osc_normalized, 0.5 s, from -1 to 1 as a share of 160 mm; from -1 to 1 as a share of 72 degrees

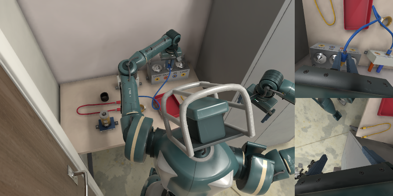R 302 -202 317, 9 -5 -99, 57 82 1, 110. L 593 208 180, 1 2 -100, -42 91 1, 17. Base. Camera -319 84 1107, 57 16 -81, 27 -96 1

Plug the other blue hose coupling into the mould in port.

[0.000, 0.000, 0.000, 0.000, 0.000, 0.000, -1.00, 0.080, -0.335, -0.570, 0.005, -0.012, 0.049, 0.99, 0.000, 0.000, 0.000]
